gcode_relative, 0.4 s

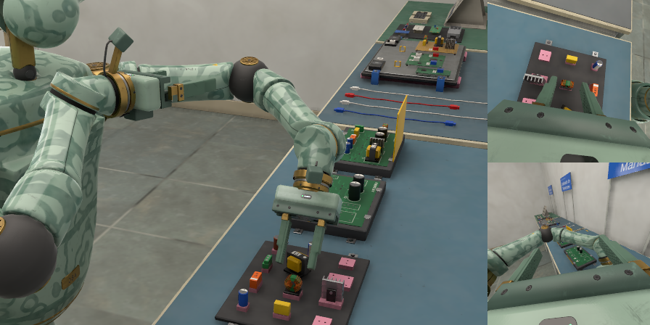R 373 60 1218, 41 91 -6, 91 -40 10, 110. L 577 59 924, 0 -63 -78, -100 0 0, 45. Base. Camera 827 -923 1541, -31 87 -40, 94 34 1

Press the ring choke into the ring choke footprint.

T2 G91 G1 X-0.5 Y-6.7 Z-19.2
